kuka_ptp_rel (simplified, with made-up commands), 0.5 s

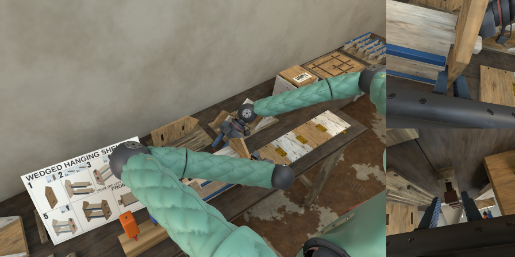R joints 74 48 -102 101 118 -34 -61, 733 -100 68, 1 74 -67, -100 2 0, 42. L joints 81 12 -117 128 -159 102 123, 553 -101 127, 79 0 -62, -1 -100 0, 12. Torso joints 788. Base. Camera 97 416 1045, 59 -36 -72, -54 -84 -3

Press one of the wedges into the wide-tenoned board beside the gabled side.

R: PTP_REL {A1 -0.42, A2 -0.48, A3 0.10, A4 -0.31, A5 -0.12, A6 0.21, A7 -0.66}
R: GRIP(1.6)
L: PTP_REL {A1 -0.02, A2 -0.09, A3 0.02, A4 0.07, A5 0.03, A6 0.17, A7 0.04}
L: GRIP(0.2)
